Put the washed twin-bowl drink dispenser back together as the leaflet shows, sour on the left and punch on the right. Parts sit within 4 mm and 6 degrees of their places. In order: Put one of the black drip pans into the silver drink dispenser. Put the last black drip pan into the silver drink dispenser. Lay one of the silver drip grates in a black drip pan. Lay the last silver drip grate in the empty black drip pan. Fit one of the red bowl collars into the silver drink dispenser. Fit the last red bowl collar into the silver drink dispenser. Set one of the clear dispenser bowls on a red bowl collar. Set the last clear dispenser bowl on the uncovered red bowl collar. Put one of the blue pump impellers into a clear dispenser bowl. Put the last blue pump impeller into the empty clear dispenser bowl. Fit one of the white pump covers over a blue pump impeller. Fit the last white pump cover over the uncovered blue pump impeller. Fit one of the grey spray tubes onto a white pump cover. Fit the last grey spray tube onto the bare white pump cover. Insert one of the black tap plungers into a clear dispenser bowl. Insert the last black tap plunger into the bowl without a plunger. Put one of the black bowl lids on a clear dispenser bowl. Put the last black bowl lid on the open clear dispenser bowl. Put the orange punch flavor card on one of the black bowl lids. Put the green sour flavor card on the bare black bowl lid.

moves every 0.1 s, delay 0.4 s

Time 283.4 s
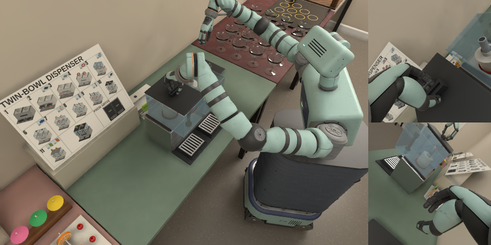C552 R527692531500600500439500421027t512520604i520559606m505559605e602685554 L491676426498600498578500437013t514474604i520449605m506449605e555667366

hold
hold
R503488496t500498500i500502500m500501500 Lt500492498i500503499m499504498
R504477491500501500500 L502499499t500501500i500501500m500501500
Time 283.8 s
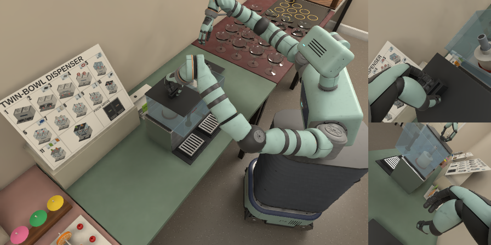C552 R527692531500600500439500421027t512520604i520559606m505559605e602685554 L491678426498600498578500438013t514474604i520449605m506449605e555668365

R505465487500504500500 Li500499500m500499500
R506456484500508500500 Lt500501500i500498500m500498500
R507451482500512500500 Lt500501500i500497500m500498500
R507449482500514500500 Lt500502500i500497500m500497500
R507449482500516501500 Lt500504500i500496500m500494500
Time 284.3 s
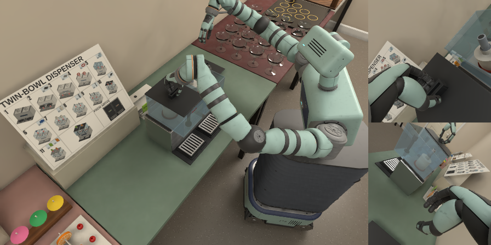C552 R528687529500600500438500422029t512519604i520560606m505560605e601683553 L491678426498600498578500437014t513475604i520448605m506449606e555668365

R507449482500517501500 L501497499t500503500
R507450482500518500500 L502491499t499502500
R507451482500518500500 L502484499i500499500
R507452482500518501500 L503479497i500499500
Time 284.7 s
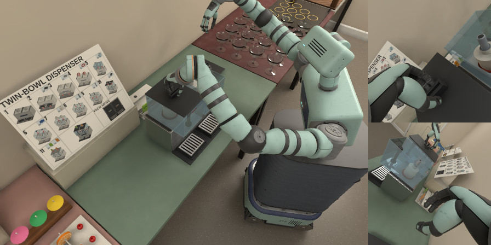C552 R530667522500600500426500433030t512518604i520561606m505560605e600670550 L491678426498600498578500437019t513477605i520445605m506446606e555668365

R508455484500518501500 L506476493
R509459486500517500500 L511471485m499500499
R511464488500515500500 L517468477501500500500
R515473490501512501500 L522468471
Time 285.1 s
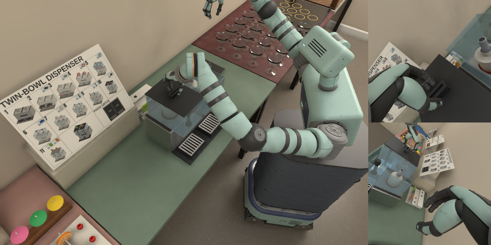C552 R533645515500600500410500455030t512518604i520561606m505560605e599655542 L491675426498600498578500437026t513480605i520442605m506441606e555666366

R521482494501511501500 L524468467501500499500
R531488499500513500500 L523470468
R538493503500515500500 L521473472
R541499505500516500500 L517479479500500499500
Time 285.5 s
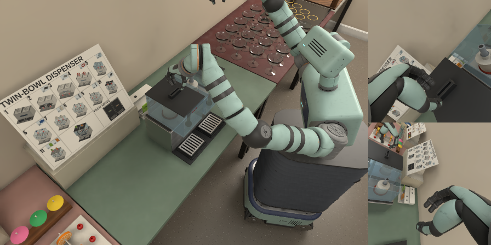C552 R536628509500600499402500480030t512518604i520561606m505560605e601641531 L495663420498600499578500437026t513480605i520442605m505441605e558660364

R539506506500515500500 L512486486
R531513508500514499500 L506493493
R522519510499513499500
R514526512499513499500 L500499500
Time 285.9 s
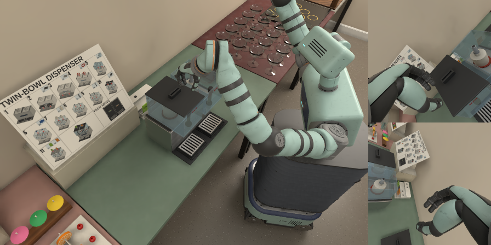C552 R548622508499600500400499500030t512518604i520561606m505560605e610636534 L505650406499600500578501437026t513480605i520442605m505441605e563655354

R509533514500514499500
R503540515500515500500
R496545516500516500500
R491547516500516499500
